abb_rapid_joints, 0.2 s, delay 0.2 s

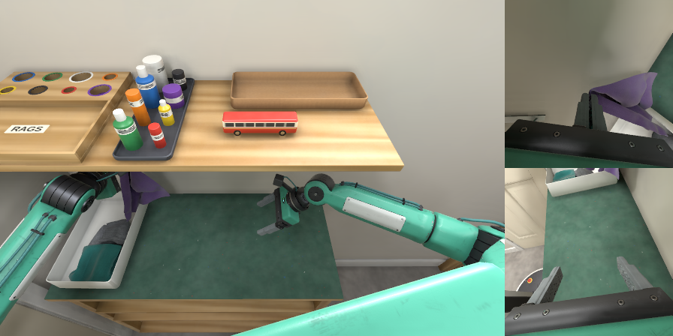R joints 24 49 -51 108 77 -48 -41, 497 -141 1026, 17 69 -70, 97 -25 -1, 90. L joints 25 39 -32 108 19 -49 -47, 695 243 1163, 85 -21 -48, -50 -9 -86, 2. Torso joints 901. Base. Camera 131 -19 1690, 64 -16 -75, -24 -97 0
T_ROB_R: MoveAbsJ [23.8,48.8,-50.8,108.2,77.0,-47.7,-41.1], vmax, fine, tool0;
T_ROB_R: g_MoveTo 89.5;
T_ROB_L: MoveAbsJ [24.7,39.1,-32.2,107.7,19.4,-49.0,-47.4], vmax, fine, tool0;
T_ROB_L: g_MoveTo 1.9;
Set_torso [901.1];
Set_base [0.0,0.0,0.0];

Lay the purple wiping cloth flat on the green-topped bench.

T_ROB_R: MoveAbsJ [23.0,47.7,-48.5,105.8,85.2,-44.5,-49.5], vmax, fine, tool0;
T_ROB_L: MoveAbsJ [21.4,33.5,-36.0,116.2,2.4,-52.5,-49.7], vmax, fine, tool0;
T_ROB_L: g_MoveTo 0.0;
